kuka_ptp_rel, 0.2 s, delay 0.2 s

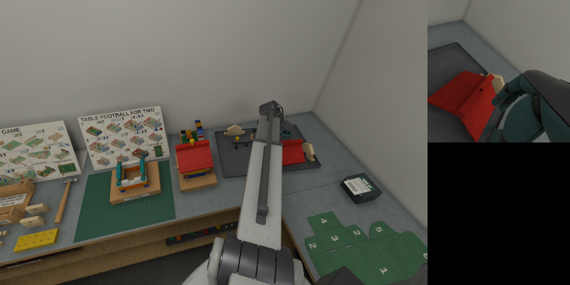R joints 50 86 134 -34 -69 67, 415 -583 193, 0 0 -100, -35 -94 0, 32, tips 15 24 121, 24 71 123, 7 70 122, -8 32 78, -19 32 70. Torso joints 713. Base. Head -36 46. Camera 18 123 912, 56 -40 -72, -58 -81 0

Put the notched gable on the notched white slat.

PTP_REL {A1 3.32, A2 -0.81, A3 29.2, A4 1.16, A5 2.17, A6 -2.84}
GRIP(31.9)
